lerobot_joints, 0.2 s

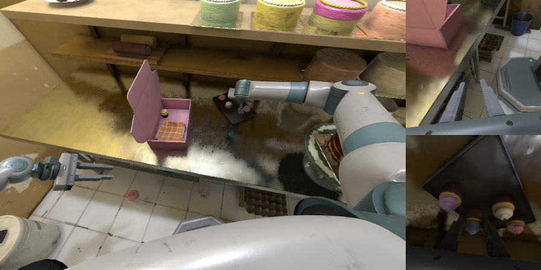R joints 72 45 -94 92 34 -69 91, 762 -368 52, 57 -29 -77, 45 89 0, 42. L joints 32 78 -63 109 -61 45 -80, 445 335 38, 10 -70 -70, -99 -14 0, 33. Torso joints 766. Base. Head -12 54. Camera 127 -14 661, 57 -12 -81, -20 -98 0
{"right_j1.pos": 71.6, "right_j2.pos": 44.7, "right_j3.pos": -94.3, "right_j4.pos": 92.1, "right_j5.pos": 33.5, "right_j6.pos": -69.0, "right_j7.pos": 91.1, "right_grip.pos": 33, "left_j1.pos": 32.2, "left_j2.pos": 78.1, "left_j3.pos": -62.8, "left_j4.pos": 108.9, "left_j5.pos": -61.0, "left_j6.pos": 44.6, "left_j7.pos": -79.7, "left_grip.pos": 26, "t1.pos": 766.3, "forward.pos": 0.0, "left.pos": 0.0, "turn_left.pos": 0.0, "pan.pos": -11.5, "tilt.pos": 54.3}

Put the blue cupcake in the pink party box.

{"right_j1.pos": 72.3, "right_j2.pos": 45.8, "right_j3.pos": -94.0, "right_j4.pos": 96.0, "right_j5.pos": 33.8, "right_j6.pos": -71.5, "right_j7.pos": 91.5, "right_grip.pos": 32, "left_j1.pos": 32.2, "left_j2.pos": 78.1, "left_j3.pos": -62.8, "left_j4.pos": 109.0, "left_j5.pos": -61.0, "left_j6.pos": 44.6, "left_j7.pos": -79.7, "left_grip.pos": 26, "t1.pos": 766.3, "forward.pos": 0.0, "left.pos": 0.0, "turn_left.pos": 0.0, "pan.pos": -11.5, "tilt.pos": 54.3}
